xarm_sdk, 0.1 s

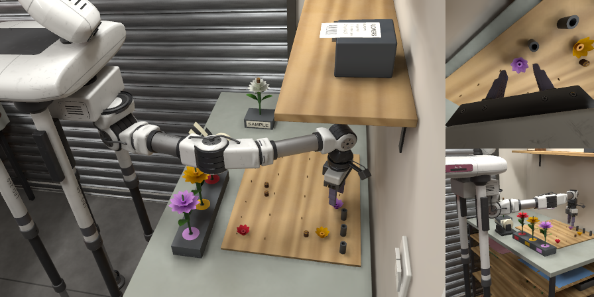R 918 26 60, -1 0 -100, -33 -94 0, 54. Base. Camera 910 -976 997, -26 76 -60, 96 25 -10
arm.set_servo_cartesian([918.1, 25.8, 60.4, 180.0, 0.5, -19.3])
arm.set_gripper_position(415)
base.move(0.0, 0.0, 0.0)

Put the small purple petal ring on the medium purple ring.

arm.set_servo_cartesian([920.2, 25.6, 50.4, 180.0, 0.0, -19.3])
base.move(-0.2, -0.1, 0.0)
